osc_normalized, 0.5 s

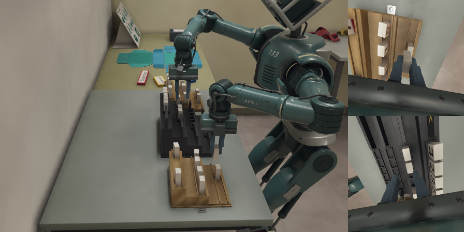R 454 33 178, 0 1 -100, 100 1 0, 30. L 364 352 123, 1 0 -100, -100 7 -1, 15. Base. Camera 559 1371 758, -5 -89 -45, -100 5 2

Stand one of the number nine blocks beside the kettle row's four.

[-0.195, -0.703, -0.111, -0.007, 0.004, 0.040, 0.45, 0.192, -0.679, 0.207, -0.001, 0.005, 0.035, 1.00, 0.000, 0.000, 0.000]
